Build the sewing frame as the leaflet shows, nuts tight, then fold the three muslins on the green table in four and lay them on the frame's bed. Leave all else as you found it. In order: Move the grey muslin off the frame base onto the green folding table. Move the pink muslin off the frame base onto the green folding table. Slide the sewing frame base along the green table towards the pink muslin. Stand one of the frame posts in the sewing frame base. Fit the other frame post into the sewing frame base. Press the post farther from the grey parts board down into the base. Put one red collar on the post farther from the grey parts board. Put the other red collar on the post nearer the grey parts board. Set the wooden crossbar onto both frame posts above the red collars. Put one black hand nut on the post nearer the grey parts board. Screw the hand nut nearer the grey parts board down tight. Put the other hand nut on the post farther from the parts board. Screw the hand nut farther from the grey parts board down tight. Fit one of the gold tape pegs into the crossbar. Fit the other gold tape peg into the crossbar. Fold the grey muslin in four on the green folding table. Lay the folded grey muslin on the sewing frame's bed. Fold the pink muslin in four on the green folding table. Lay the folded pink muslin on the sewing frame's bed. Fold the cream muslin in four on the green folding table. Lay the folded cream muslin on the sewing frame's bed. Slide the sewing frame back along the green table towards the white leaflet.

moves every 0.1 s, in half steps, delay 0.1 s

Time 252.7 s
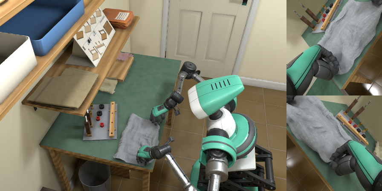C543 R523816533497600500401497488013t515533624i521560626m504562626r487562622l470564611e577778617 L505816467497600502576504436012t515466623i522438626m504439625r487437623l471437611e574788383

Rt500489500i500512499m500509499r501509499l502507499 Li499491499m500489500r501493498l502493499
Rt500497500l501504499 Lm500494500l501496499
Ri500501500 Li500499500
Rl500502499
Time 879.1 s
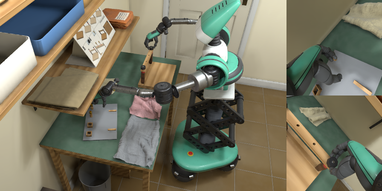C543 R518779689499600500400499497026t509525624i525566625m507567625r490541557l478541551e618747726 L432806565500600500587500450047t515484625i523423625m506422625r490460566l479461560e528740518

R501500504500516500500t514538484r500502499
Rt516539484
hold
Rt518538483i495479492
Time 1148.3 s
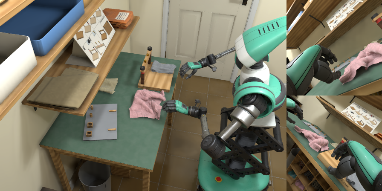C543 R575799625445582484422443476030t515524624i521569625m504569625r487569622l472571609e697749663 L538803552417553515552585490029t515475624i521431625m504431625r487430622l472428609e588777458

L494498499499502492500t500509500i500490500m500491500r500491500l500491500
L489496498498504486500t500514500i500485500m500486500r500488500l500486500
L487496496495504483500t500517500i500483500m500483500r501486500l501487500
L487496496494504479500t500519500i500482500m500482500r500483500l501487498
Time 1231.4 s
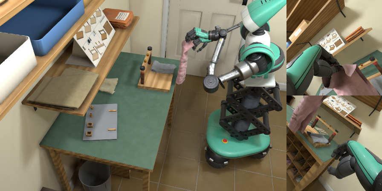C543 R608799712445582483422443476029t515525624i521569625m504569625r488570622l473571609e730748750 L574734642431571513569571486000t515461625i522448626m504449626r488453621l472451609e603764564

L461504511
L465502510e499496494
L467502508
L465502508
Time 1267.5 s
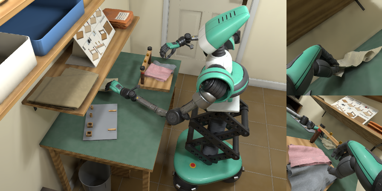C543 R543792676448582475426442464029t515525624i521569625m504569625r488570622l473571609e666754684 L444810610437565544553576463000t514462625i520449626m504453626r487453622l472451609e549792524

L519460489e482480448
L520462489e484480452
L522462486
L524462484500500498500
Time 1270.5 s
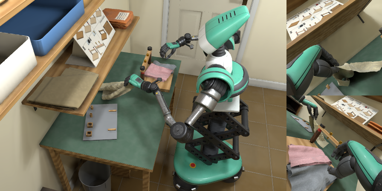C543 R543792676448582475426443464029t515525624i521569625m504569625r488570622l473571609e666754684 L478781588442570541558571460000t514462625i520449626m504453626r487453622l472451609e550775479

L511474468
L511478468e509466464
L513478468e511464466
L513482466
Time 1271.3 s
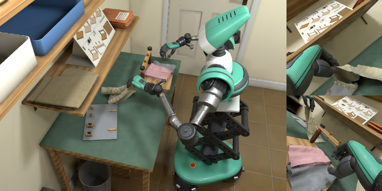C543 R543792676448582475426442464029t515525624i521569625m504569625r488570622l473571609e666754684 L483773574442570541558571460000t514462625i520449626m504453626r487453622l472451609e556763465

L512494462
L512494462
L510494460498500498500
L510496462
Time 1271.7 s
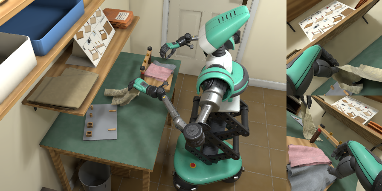C543 R543792676448582475426442464029t515525624i521569625m504569625r488570622l473571609e666754684 L485772566442570541558571460000t514462625i520449626m504453626r487453622l472451609e562755459

L510498462
L509498470
L507498479
L504500489
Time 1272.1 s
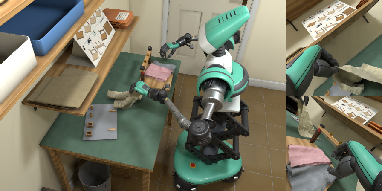C543 R543792676448582475426442464029t515525624i521569625m504569625r488570622l473571609e666754684 L487771559442571540558571459000t514462625i520449626m504453626r487453622l472451609e567745454

L501500496
hold
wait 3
L503506495
L506512489
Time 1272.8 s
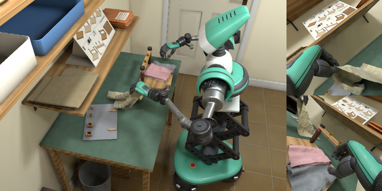C543 R543792676448582475426443464029t515525624i521569625m504569625r488570622l473571609e666754684 L487772558442571540558571459000t514462625i520449626m504453626r487453622l472451609e568743453

L511520482502500502500
L513524478
L514530475
L516530475500502502500
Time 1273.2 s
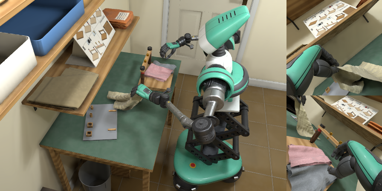C543 R543792676448582475426443464029t515525624i521569625m504569625r488570622l473571609e666754684 L489775555441570541557572460000t514462625i520449626m504453626r487453622l472451609e570738452

L516528475
L516528473
L514530473502500500500
L514530473502500502500
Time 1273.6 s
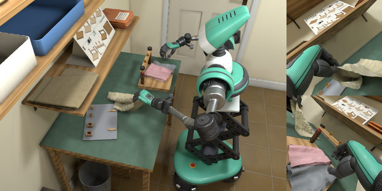C543 R543792676448582475426442464029t515525624i521569625m504569625r488570622l473571609e666754684 L493781550441569541556572460000t514462625i520449626m504453626r487453622l472451609e572732451

L514528473
L514528473
L514530473
L514528475500500502500
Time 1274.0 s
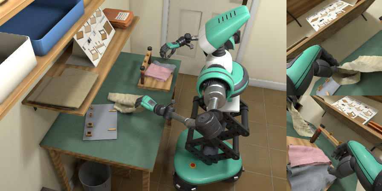C543 R543792676448582475426443464029t515525624i521569625m504569625r488570622l473571609e666754684 L495787544440568542555573461000t514462625i520449626m504453626r487453622l472451609e573728451

L511522480
L508516487
L505510491
hold
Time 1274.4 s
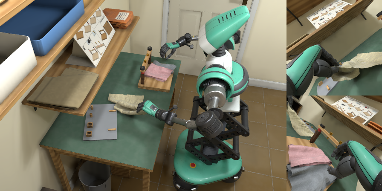C543 R543792676448582475426443464029t515525624i521569625m504569625r488570622l473571609e666754684 L498792540439567543555574461000t514462625i520449626m504453626r487453622l472451609e574727451

hold
hold
hold
B497501500
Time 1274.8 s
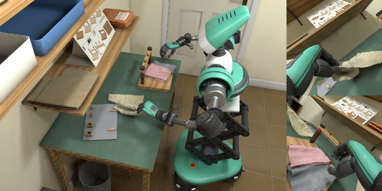C543 R543792676448582475426443464029t515525624i521569625m504569625r488570622l473571609e666754684 L498793540439567542555574461000t514462625i520449626m504453626r487453622l472451609e574727451

B487504500
L502498500502500502500 B473508500
B460512500
B449516500
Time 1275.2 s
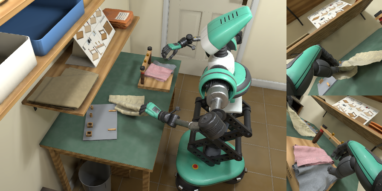C543 R548792673449582475426443464029t515525624i521569625m504569625r488570622l473571609e670754682 L503793536439567543555574461000t514462625i520449626m504453626r487453622l472451609e578727448

B442518500
B440519500
B442518500
B447516500
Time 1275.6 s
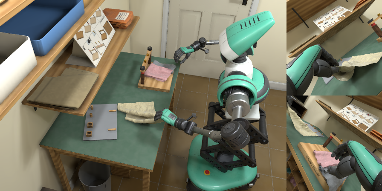C543 R571791659448582475427442464029t515525624i521569625m504569625r488570622l473571609e690754669 L526793523439566543554575462000t514462625i520449626m504453626r487453622l472451609e598727436

B455513500
B467510500
B481506500
hold
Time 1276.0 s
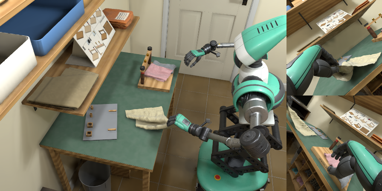C543 R587791649448582475427442464029t515525624i521569625m504569625r488570622l473571609e707754659 L542792513439566543554575462000t514462625i520449626m504453626r487453622l472451609e615727425

hold
hold
hold
hold
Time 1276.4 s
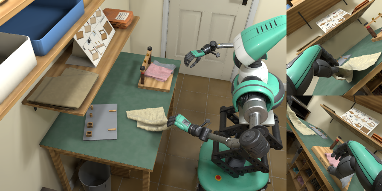C543 R586792650448582475426443464029t515525624i521569625m504569625r488570622l473571609e709754658 L540793514439567543555574461000t514462625i520449626m504453626r487453622l472451609e617727424

hold
hold
hold
hold
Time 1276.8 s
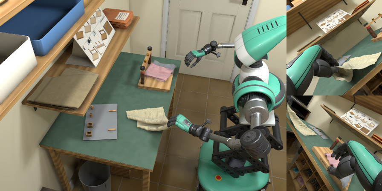C543 R586792649448582475426443464029t515525624i521569625m504569625r488570622l473571609e709754658 L541793513439567543554575462000t514462625i520449626m504453626r487453622l472451609e617727424

hold
L500508498500498500500
L497518496500496502500
L497528492502494502500
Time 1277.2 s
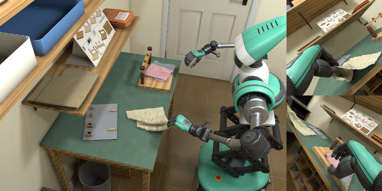C543 R586792649448582475426442464029t515525624i521569625m504569625r488570622l473571609e709754658 L541794513439567542555575462000t514462625i520449626m504453626r487453622l472451609e617728424

L496532490502494502500
L494534491500494502500
L495532493500494502500
L495532493500492502500
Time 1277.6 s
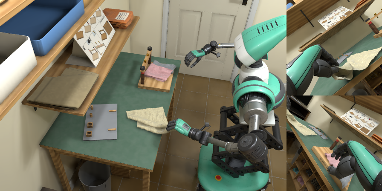C543 R586792649448582475426443464029t515525624i521569625m504569625r488570622l473571609e709754658 L540800511436565540555576465000t514461625i520449626m504453626r487453622l472451609e616734424

L497532492502492502500
L497530492
L497524492500496500500
L497512496
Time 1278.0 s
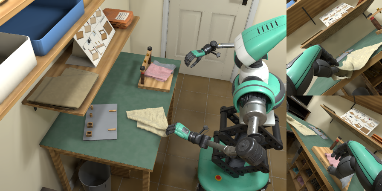C543 R586792649448582475426443464029t515525624i521569625m504569625r488570622l473571609e709754658 L539807510434564538556577468000t514461625i520449626m504453626r487453622l472451609e615741425

L500504500500498500500
hold
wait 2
B500501500
B500508500
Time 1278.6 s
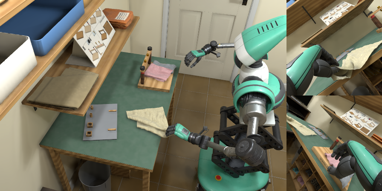C543 R586792649448582475426443464029t515525624i521569625m504569625r488570622l473571609e709754658 L539808509433564537556577469000t514461625i520449626m504453626r487453622l472451609e615743425

B500521500
B499535500
B499544500
L498502490 B499547500
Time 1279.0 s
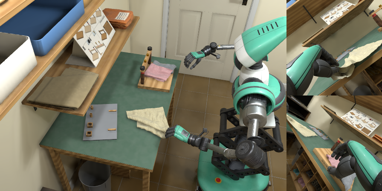C543 R585792643448582474427442464029t515525624i521569625m504569625r488570622l473571609e707754650 L537808503433564537556576468000t514461625i520449626m504453626r487453622l472451609e613743418

B500544500
B500534500
B500520500
hold
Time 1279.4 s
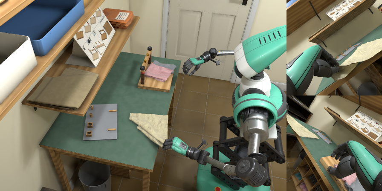C543 R580791624448582475426443464029t515525624i521569625m504569625r488570622l473571609e703754633 L533808484433564538556577469000t514461625i520449626m504453626r487453622l472451609e609742400

hold
hold
hold
hold
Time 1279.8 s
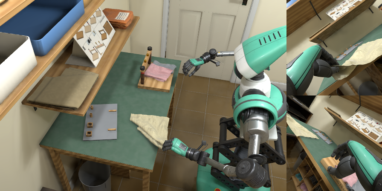C543 R580792624448582475426442464029t515525624i521569625m504569625r488570622l473571609e702754632 L533808484433564537556577469000t514461625i520449626m504453626r487453622l472451609e609742399

hold
hold
hold
hold
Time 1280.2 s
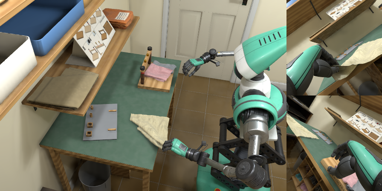C543 R580792623448582475426443464029t515525624i521569625m504569625r488570622l473571609e702754632 L532808483433564537556577469000t514461625i520449626m504453626r487453622l472451609e609742399

hold
R499502492500502502500t500498500i500503500m500502500r500502500l500503500
R499506482498504502500t500492500i500508500m500508500r500508500l500508500e508516489
R497510470499508504500t500490500i500510500m500510500r500510500l500508500e511524482 L500500498
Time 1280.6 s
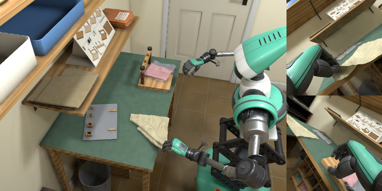C543 R580792623448582475427442464030t515524624i521569625m504569625r488570622l473572609e702754631 L532808483433564537556577469000t514461625i520449626m504453626r487453622l472451609e609742399

R496512462499510506500l500507500 L499500496500498500500
R495516452497512509500l500504500
R493520444497514509500 L501500496500498500500
R490520439498516510500 L501500496500498498500
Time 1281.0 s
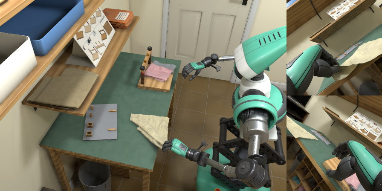C543 R579795615443579478427439470049t515515624i521579625m504579625r488580622l472581609e705758628 L532808483433564537557577469000t514461625i520449626m504453626r487453622l472451609e609742399

R490520439498516510500 L501500496500498498500
R490520439498516510500 L499498496500498500500
R488520439498516510500 L499500496500498500500
R486520439498516510500 L499500496498498500500
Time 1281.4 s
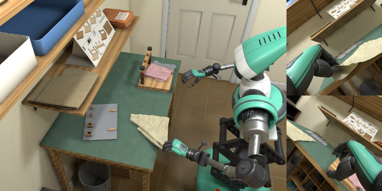C543 R576799603435574483428433480049t515515624i521579625m504579625r488580622l472582609e706762625 L532808482433565536557576470000t514461625i520449626m504453626r487453622l472451609e609742399

R486520439498516510500 L499500494498498500500
R486522439498516510500 L501500494500498500500
R486520439498516510500 L501500496500496498500
R486520439496514511500e495568432 L499500496
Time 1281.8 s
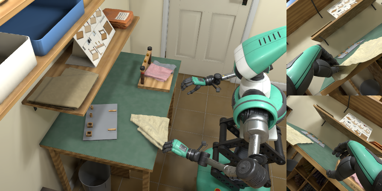C543 R573803591428569491432428489049t515515624i521579625m504579625r488580622l472582609e704773619 L532808481432565535558576470000t514461625i520449626m504453626r487453622l472451609e609741399

R486520439498514510500e497566415 L499498496
R484520440499514508500e496562408 L499498496500498500500
R482520440499512506500e493556404 L501500496
R481520440499512506500e489546407 L501502496500498500500
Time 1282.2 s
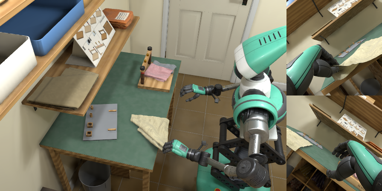C543 R570807578423564498436423497049t515515624i521579625m504579625r488580622l472582609e704786602 L532808480432566533559575471000t514461625i520449626m504453626r487453622l472451609e609741399

R479520441501512506500e483538418 L499500496500498500500
R479520441501512506500 L499498496500498498500
R477520443499512506500 L499500496500498498500
R475520443499512508500 L499500496500498500500
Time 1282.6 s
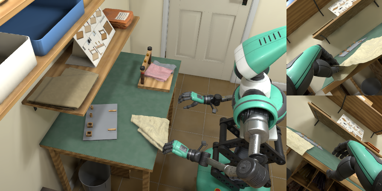C543 R566811566420560505440420502049t515515624i521579625m504579625r488580622l472582609e700795585 L532808479432566532560575472000t514461625i520449626m504453626r487453622l472451609e609740398

R473520444501512508500 L499500496500498500500
R473520444501512506500 L501500496500498500500
R471518444501510506500e447526482 L501498496500498500500
R471518444501510506500e435526498 L501500496500498498500
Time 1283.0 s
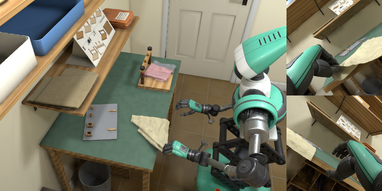C543 R560815555418556513445417507049t515515624i521579625m504579625r488580622l472582609e692800579 L532808478432566531560575473000t514461625i520449626m504453626r487453622l472451609e609740398

R470518448501512506500e430526503 L499500496500498498500
R472516454499510504500e435520496 L500500498498498500500
R477514459501508504500e444514493 L500500498
R483510470501506504500e458508492 L500498498500498500500
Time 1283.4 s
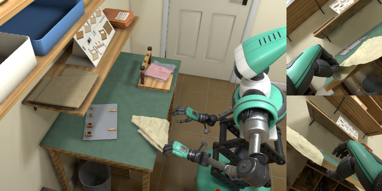C543 R554819544417552519450414511049t515515624i521579625m504579625r488580622l472582609e678806578 L532809477432567530561574473000t514461625i520449626m504453626r487453622l472451609e609739398

R489506480500504502500e471506494 L502500498
R494502489e483504497
hold
R500500500
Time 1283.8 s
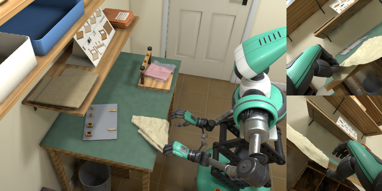C543 R551820539416550522452413513049t515515624i521579625m504579625r488580622l472582609e671807577 L532809477432567529562574474000t514461625i520449626m504453626r487453622l472451609e609739398

R500500502
hold
hold
R496502501t500497500i500503500m500503500r500503500l500503500
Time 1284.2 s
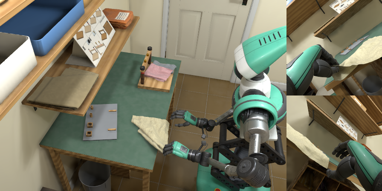C543 R551820539416550522451413513049t515515624i521579625m504579625r488580622l472582609e671807577 L532809477432567529562574474000t514461625i520449626m504453626r487453622l472451609e609739398

R492506499
R488512498t500497500
R484514499
R480514501
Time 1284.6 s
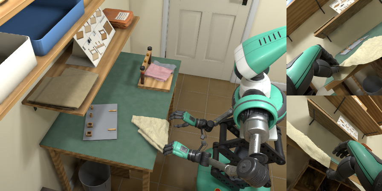C543 R549822539416550522451413513055t515512624i521582625m504582625r488582622l472585609e670807576 L532809477432567529562574474000t514461625i520449626m504453626r487453622l472451609e609739398

R478512501
R476506504
R474502504
R471500507
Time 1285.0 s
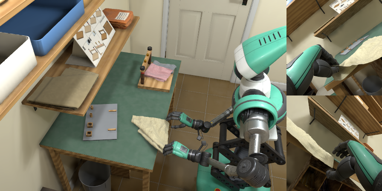C543 R545824540416550522452413513055t515511624i521582625m504582625r488583622l472585609e665808576 L532809477432567529562574474000t514461625i520449626m504453626r487453622l472451609e609739398

R469500507
R475498506
R481498505
R490492504
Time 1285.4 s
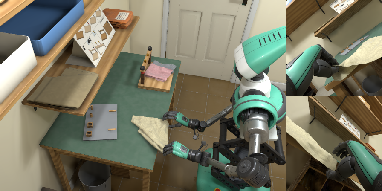C543 R539824541416550522452413513055t515511624i521582625m504582625r488583622l472585609e661808575 L532809477432567529562574474000t514461625i520449626m504453626r487453622l472451609e609739398

R496484501e493500507
R500474500e492500515
R498468500e494500513
R500470500e497500509
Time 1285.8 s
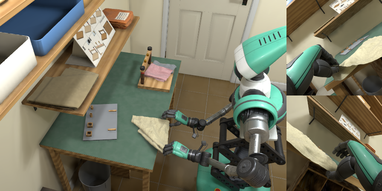C543 R538821542416550522451413513055t515511624i521582625m504582625r488583622l472585609e659808577 L532809477432567529562574474000t514461625i520449626m504453626r487453622l472451609e609739398

R500472500e497500509
R502472500e496500511
R500474500e494498511
R500480500
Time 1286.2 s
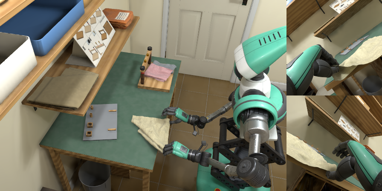C543 R538815541417550522451414513055t515511624i521582625m504582625r488583622l472585609e659808578 L532809477432567529562574474000t514461625i520449626m504453626r487453622l472451609e609739398

R500486500
L500500500
hold
hold
